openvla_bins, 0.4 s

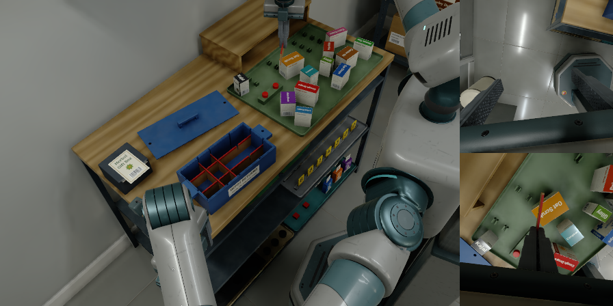R 189 -388 1445, 8 60 79, 97 12 -19, 2. L -77 244 851, 8 61 79, 39 -75 54, 128. Base. Camera 1087, -8 -61 -79

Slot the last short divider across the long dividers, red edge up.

100 185 86 124 102 93 0 128 128 128 128 128 128 255 128 128 128
